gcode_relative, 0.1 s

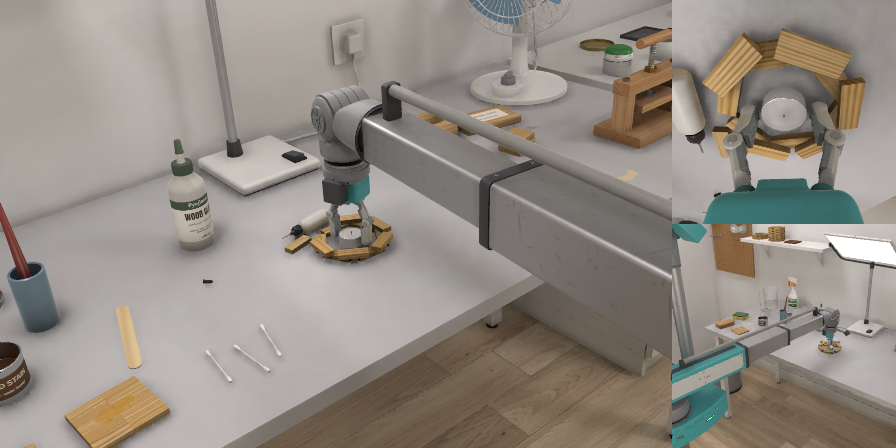R 150 925 16, -1 1 -100, 34 -94 -1, 44. Camera -417 107 581, 48 73 -48, 80 -59 -8

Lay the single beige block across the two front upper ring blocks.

G91 G1 X0.0 Y0.0 Z9.1
